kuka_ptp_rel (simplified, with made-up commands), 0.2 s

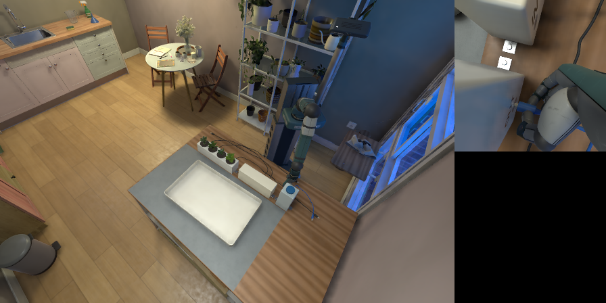R joints 18 54 101 3 142, 634 -178 852, 82 12 -56, -50 -35 -79, 1, tips 17 34 106, 19 55 108, 6 45 63. Torso joints 708. Base. Camera 1271 -690 2159, -63 6 -77, 8 100 2

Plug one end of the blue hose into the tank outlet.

PTP_REL {A1 0.14, A2 0.37, A3 -1.24, A4 1.34, A5 0.36}
GRIP(0.0)
SET_thumb({thumb_x -1.1, thumb_y -8.0, thumb_z 4.1})
SET_index({index_x -2.0, index_y 6.0, index_z 5.1})
SET_middle({middle_x 0.0, middle_y 1.0, middle_z -0.9})
